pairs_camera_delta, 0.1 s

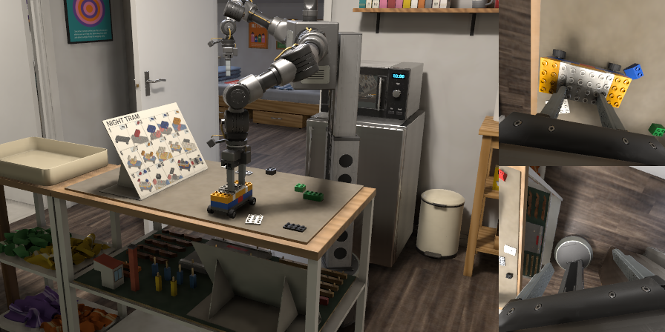R -101 -452 2452, 0 96 29, -3 -29 96, 110. L -42 60 1648, -1 96 29, 49 -25 84, 57. Base. Camera 637, 0 -96 -29

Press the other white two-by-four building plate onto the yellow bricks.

R: position x=+0 y=+0 z=+0 | L: position x=+0 y=-1 z=+0 rotation rx=+0.0 ry=+0.1 rz=-0.5 grip=+15 | base forward=+0 left=+0 turn_left=+0.0
